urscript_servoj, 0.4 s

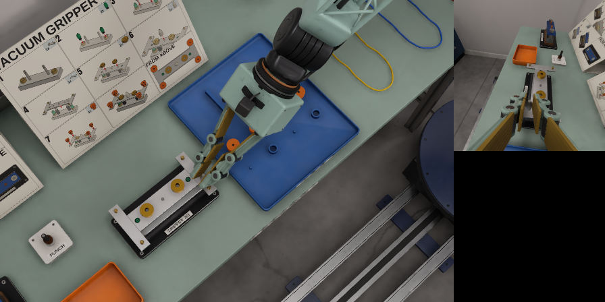R joints 33 42 110 116 26 37, 881 -389 132, 71 1 -71, 0 -100 -1, 15. Torso joints 145. Base. Camera 1113 -64 1301, -24 -27 -93, -75 66 0
servoj([0.5705, 0.7325, 1.9245, 2.0289, 0.4492, 0.6481])
rq_move(234)
set_torso([0.145])
set_base([0.000, 0.000, 0.0000])

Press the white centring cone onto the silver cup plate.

servoj([0.5471, 0.8064, 1.7411, 1.8851, 0.4022, 0.8373])
rq_move(255)
set_base([0.000, 0.000, -0.0004])
